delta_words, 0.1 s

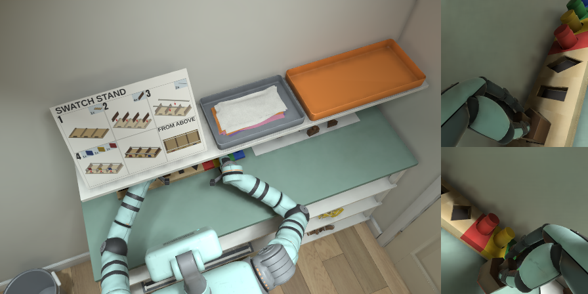R -44 1366 748, -5 99 16, -19 -17 97, 12, tips 13 26 104, 18 52 105, 3 49 105. L -295 1382 756, 4 99 12, -18 12 -98, 12, tips 13 -27 104, 18 -52 105, 3 -51 105. Base. Camera 1449, -3 85 53, 100 4 0

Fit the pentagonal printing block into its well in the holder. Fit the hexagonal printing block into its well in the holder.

R right 0 tipaway 0 close 12t500509497i500495498m500496498 L down 4 close 12t502490497i499506498m500503499 B500500500
